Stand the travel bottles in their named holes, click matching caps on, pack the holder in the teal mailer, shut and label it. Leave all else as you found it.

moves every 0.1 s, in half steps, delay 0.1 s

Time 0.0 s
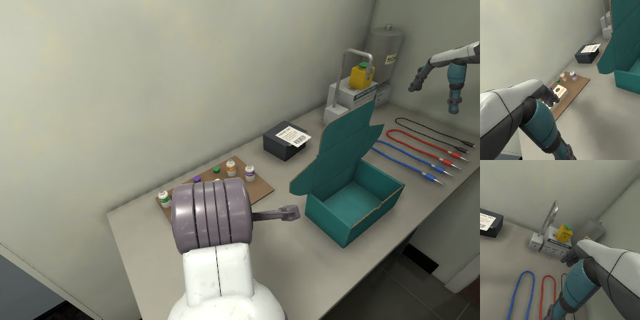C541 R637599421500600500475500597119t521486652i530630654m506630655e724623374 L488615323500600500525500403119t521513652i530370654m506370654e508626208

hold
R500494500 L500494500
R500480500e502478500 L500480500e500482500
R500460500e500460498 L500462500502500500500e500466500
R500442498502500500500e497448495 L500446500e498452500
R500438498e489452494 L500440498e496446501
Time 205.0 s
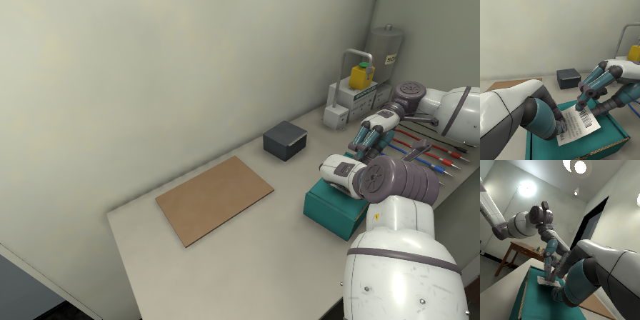C541 R574620377453575453434435463010t521536653i523580655m509554593e695595341 L562626363533588534571500430000t524452653i525437655m509446584e540619220

R501502506
R501502504
hold
hold
hold
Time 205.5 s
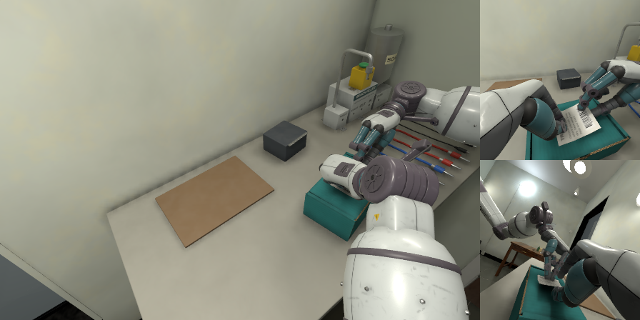C541 R575620378453575453434435462010t521536653i523580655m509554593e695594341 L562626363533588534572500430000t524452653i525437655m509446584e540619220

hold
hold
R495504503
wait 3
R510498514
R522494528e507484509
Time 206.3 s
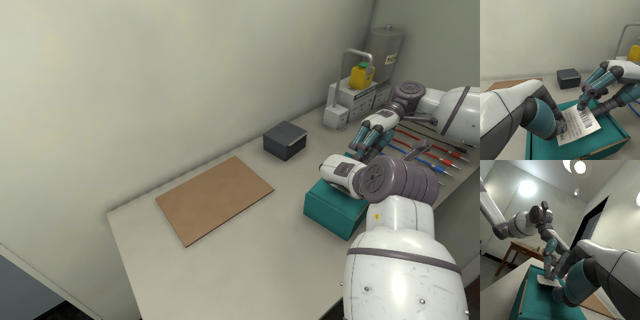C541 R575620378453575453434435462010t521536653i523580655m509554593e694594341 L562626363533588534572500430000t524452653i525437655m509446584e540619220

R533482539e510476512 Le495498495
R536470542t500499500i500501500e510472512
R546454545t500495500i499505500e518470513
R556442545498502498500t500492500i499508500e532468517 L498514500
R565432542t500490500i499510500e544468517 L500500502
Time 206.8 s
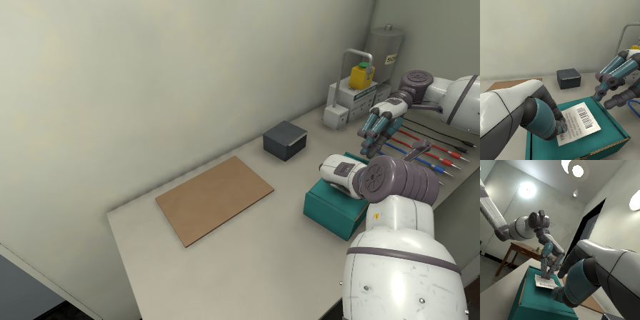C541 R583614386453575453434435463012t521535653i523581655m509554593e697589344 L562626363533588534572500430000t524452654i525437655m509446584e539619219

R568432534t500489500i499511500e548468515 L505488507
R566434530t500489500i499511500 L515486518i501507498
R563436525 L525494526t500494499i500503499m500500501
R552450520 L523512522t501493498i501504498m500500502
R536466515 L512524512t501492498i501507498m500500501
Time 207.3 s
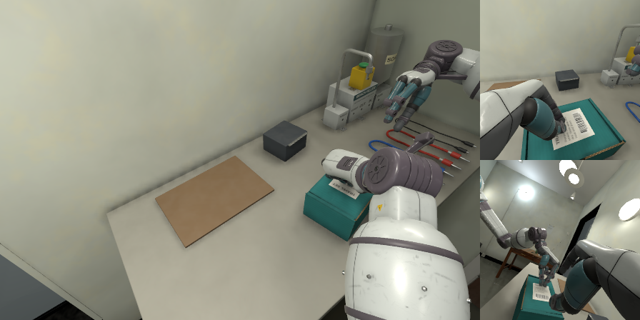C541 R600598395453575453433435464036t521519653i521597655m509554593e708582347 L564624366533588534572500430000t521452653i525436655m509446584e540618223

R517484509 L501522504t501490497i501510497m500499497
L498512502i502511497m500500496
L499500504t500495498i501506498m500500497
L505488507t500496498i501504498m500500499
L514488516t499500499i500498500m500500504
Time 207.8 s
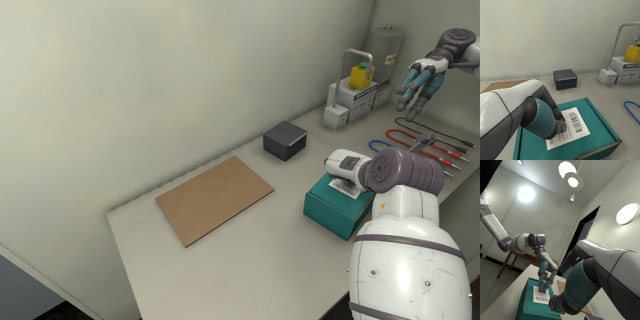C541 R605593396453575453433435464038t521518653i521598655m509554593e711580348 L566625368533588534572500430000t522451653i525436655m509445582e542618225

L521494521t500498499m500500506
L518512515t500496499i500498501m500500506
L509524507i500499500
L502520502
Lt500495498i501504498m500500499
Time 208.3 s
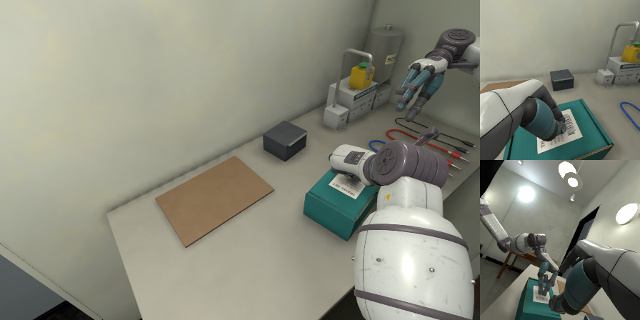C541 R605593397453575453433435464038t521518653i521598655m509554593e711580348 L570625371533588534572500430000t521452653i526435655m509445588e544619228

L501500504t500492497i501508497m500500497
L505488509t500491497i501508497m500500496
L517486523m500500496e505488523
L526494528t500498500i500501500m500500496
L523510522t500499499
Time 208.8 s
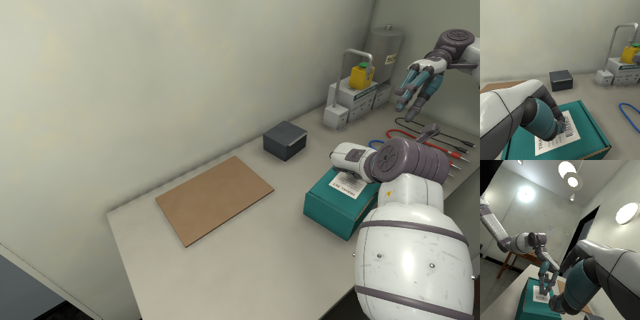C541 R604593397453575453433435464038t521518653i521598655m509554593e711580348 L571624373533588534572500430000t521450652i526435655m509445584e545618230

L513524510t500499499m500499500
L504520503i501502499m500500502
Lt500497499i501503499m500500503
L500512502t500493498i501508497m500500501
Lt500492498i501509497m500500497
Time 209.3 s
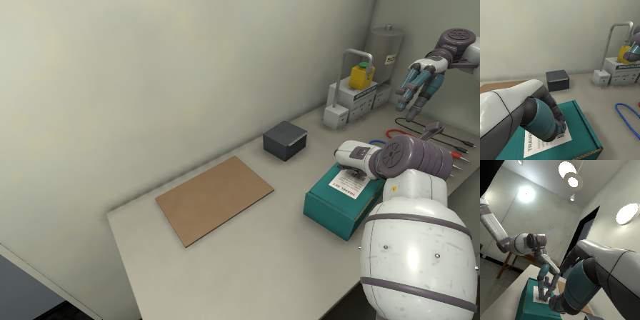C541 R605593396453575453433435464038t521518653i521598655m509554593e711580348 L574626376533588534572500430000t522450652i526434655m509445584e547618233

Li501509497
Lt500492498i501509497m500500496
Lt500492498m500499497
L498500502t500491498i501510497
L496476499
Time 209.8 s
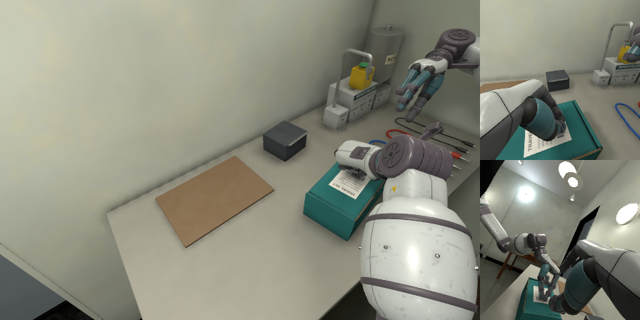C541 R605593396453575453433435464038t521518653i521598655m509554593e711580348 L574626376533588534572500430000t522450652i526435655m509445580e547618233

L486454482499500504500t500496499i500506498m500500501
L474440456497500508500t500513501i498488501m500501506
L462444430494500511500t501527502i497472502m500502510e451472462
L456446417494500513500t500535501i497464500m500500508e444468451
L450448412492500515500t500526499i498476498m500500504
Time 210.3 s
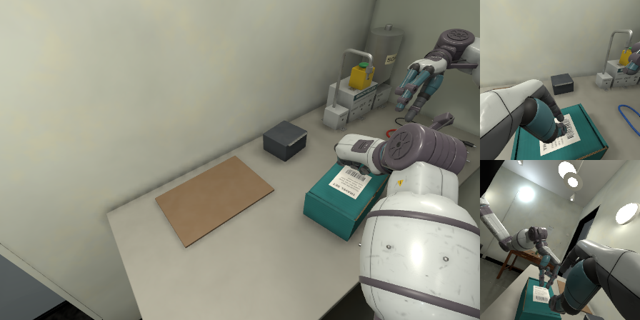C541 R605593397453575452433435464038t521518653i521598655m509554593e711580348 L570616368528590532572502430007t521462654i524422656m509446585e542614230

L451448410492500515500i499487498m500500505
L450448412492500515500
L452450412492500513500
L459456423492500511500i499500500e459464451
L468466441493500509500i500501500
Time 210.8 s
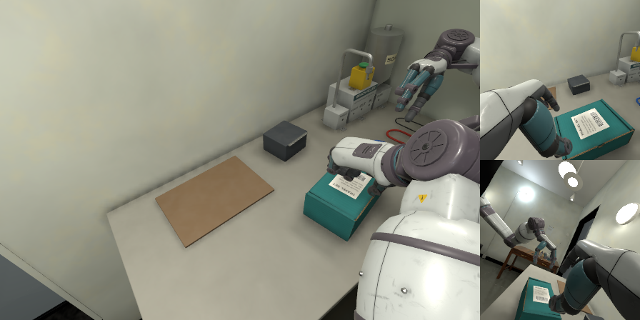C541 R605593397453575453433435464038t521518653i521598655m509554593e711580348 L557603346516595528571508431046t521488653i522396655m509446593e529607216

L481480465
L492492487
L496500497498500502500
L500500500
hold
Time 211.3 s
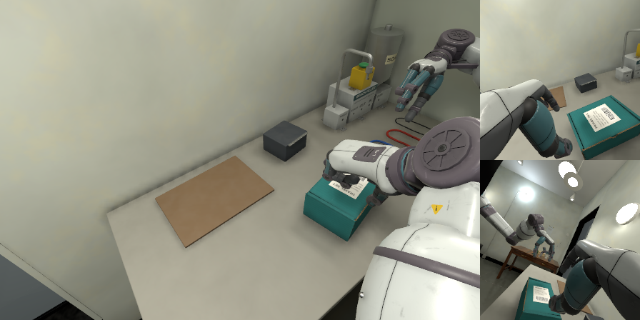C541 R605593397453575453433435464038t521518653i521598655m509554593e711580348 L552598338512596525571509430046t521488653i521397655m509446593e524603210

hold
hold
hold
hold
hold
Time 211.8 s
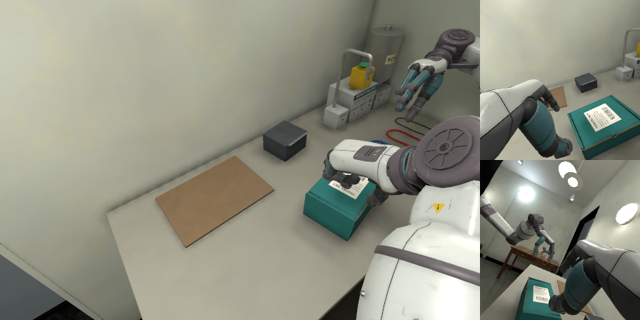C541 R605593397453575453433435464038t521518653i521598655m509554593e711580348 L552598338512596525571509430046t521488653i521397655m509446593e524603211

hold
hold
hold
hold
hold
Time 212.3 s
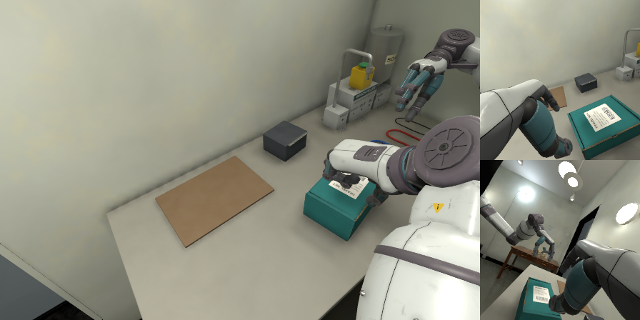C541 R605593397453575453433435464038t521518653i521598655m509554593e711580348 L552598338512596525571509430046t521488653i521397655m509446593e524603211

done
